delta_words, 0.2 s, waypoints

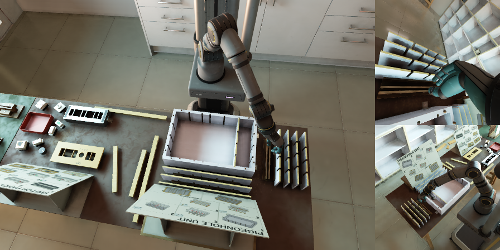R 277 953 389, -3 100 1, 67 3 -74, 14, tips 12 26 104, 18 53 105, 3 53 105. Base. Camera 1079, -7 88 47, 100 8 0

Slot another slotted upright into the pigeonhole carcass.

R right 27 up 1 near 13 ccw 29 tipright 2t500500500i500501500m500500500 B500500500
